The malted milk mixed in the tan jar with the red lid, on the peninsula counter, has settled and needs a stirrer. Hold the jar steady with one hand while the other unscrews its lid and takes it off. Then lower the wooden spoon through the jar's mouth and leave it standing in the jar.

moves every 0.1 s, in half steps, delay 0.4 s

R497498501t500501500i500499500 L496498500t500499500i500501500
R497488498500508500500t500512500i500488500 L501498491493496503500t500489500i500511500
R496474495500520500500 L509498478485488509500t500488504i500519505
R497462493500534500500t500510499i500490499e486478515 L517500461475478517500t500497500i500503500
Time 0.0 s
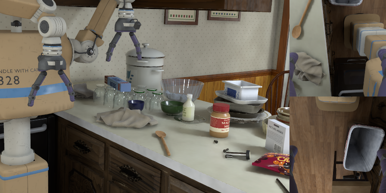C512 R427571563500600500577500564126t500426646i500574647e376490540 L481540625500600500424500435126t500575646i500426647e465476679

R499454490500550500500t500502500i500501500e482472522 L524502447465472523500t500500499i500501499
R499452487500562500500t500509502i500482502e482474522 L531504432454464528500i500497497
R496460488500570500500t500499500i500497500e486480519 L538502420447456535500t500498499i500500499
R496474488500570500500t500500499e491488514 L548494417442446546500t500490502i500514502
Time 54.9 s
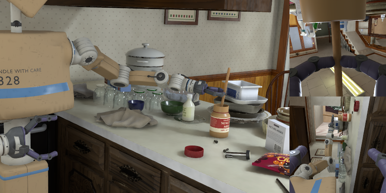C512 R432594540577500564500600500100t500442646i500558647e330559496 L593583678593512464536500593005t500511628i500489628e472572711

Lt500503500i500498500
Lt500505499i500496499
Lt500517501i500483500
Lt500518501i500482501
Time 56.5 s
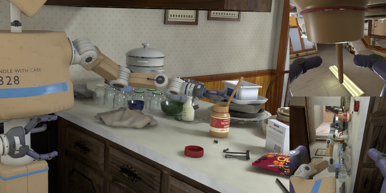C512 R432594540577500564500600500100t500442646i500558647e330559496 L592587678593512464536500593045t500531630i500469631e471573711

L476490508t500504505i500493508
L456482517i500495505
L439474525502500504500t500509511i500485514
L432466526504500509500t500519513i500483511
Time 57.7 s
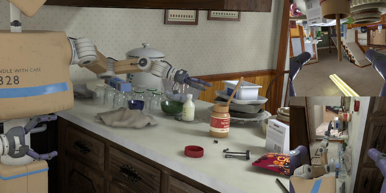C512 R432594540577500564500600500100t500442646i500558647e330559496 L568575687590528466536500593089t500553647i500447647e451564723

hold
hold
hold
hold
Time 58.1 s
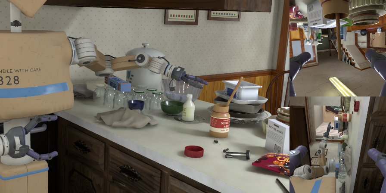C512 R432594540577500564500600500100t500442646i500558647e330559496 L567574688589529466536500593089t500553646i500447647e451563724

L497496501
hold
hold
hold
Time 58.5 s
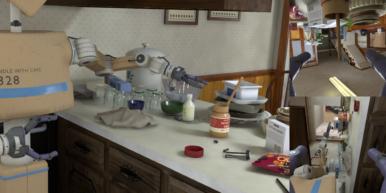C512 R432594540577500564500600500100t500442646i500558647e330559496 L567574688589529466536500593089t500553646i500447647e451563724

hold
hold
hold
hold
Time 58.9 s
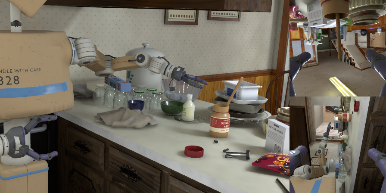C512 R432594540577500564500600500100t500442646i500558647e330559496 L567574688589529466536500593089t500553646i500447647e451563724

hold
hold
hold
hold
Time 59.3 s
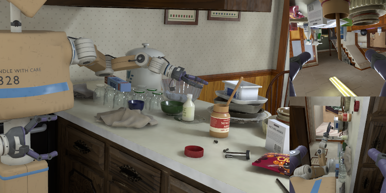C512 R432594540577500564500600500100t500442646i500558647e330559496 L567574688589529466536500593089t500553646i500447647e451563724

done
